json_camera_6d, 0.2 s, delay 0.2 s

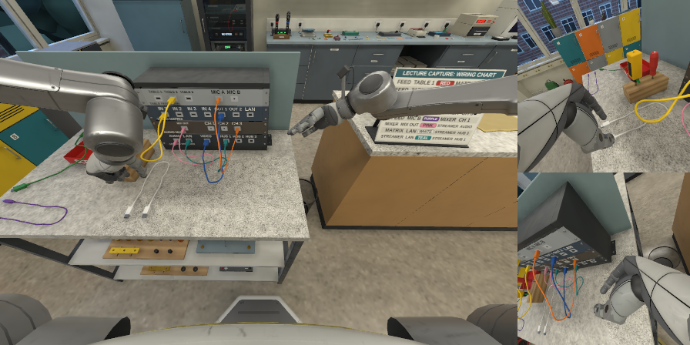R 110 -133 560, -85 51 12, 1 -21 98, 11, tips 15 31 134, 17 70 135, 7 47 80, -11 43 71. L -349 3 481, 0 42 91, 100 -2 1, 18, tips 15 -27 134, 16 -74 136, 7 -47 80, -11 -43 71. Base. Head 0 48. Camera 1410, 0 -67 -74
{"right": {"position": [0.110, -0.133, 0.560], "rotation": [-0.522, -0.835, -0.175, 0.010, -0.211, 0.977], "gripper": 0.011, "thumb": [0.015, 0.031, 0.134], "index": [0.017, 0.070, 0.135], "middle": [0.007, 0.047, 0.080], "ring": [-0.011, 0.043, 0.071]}, "left": {"position": [-0.349, 0.003, 0.481], "rotation": [-0.023, -0.907, 0.421, 1.000, -0.019, 0.013], "gripper": 0.018, "thumb": [0.015, -0.027, 0.134], "index": [0.016, -0.074, 0.136], "middle": [0.007, -0.047, 0.080], "ring": [-0.011, -0.043, 0.071]}, "base": [0.000, 0.000, 0.000], "head": [0.001, 0.836]}

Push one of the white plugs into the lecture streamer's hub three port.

{"right": {"position": [0.110, -0.133, 0.560], "rotation": [-0.522, -0.835, -0.175, 0.010, -0.211, 0.977], "gripper": 0.012, "thumb": [0.015, 0.031, 0.134], "index": [0.017, 0.070, 0.135], "middle": [0.007, 0.047, 0.080], "ring": [-0.011, 0.043, 0.071]}, "left": {"position": [-0.391, 0.089, 0.500], "rotation": [-0.027, -0.854, 0.520, 1.000, -0.023, 0.016], "gripper": 0.018, "thumb": [0.015, -0.027, 0.134], "index": [0.017, -0.074, 0.136], "middle": [0.007, -0.047, 0.079], "ring": [-0.011, -0.044, 0.071]}, "base": [0.000, 0.000, 0.000], "head": [0.001, 0.833]}
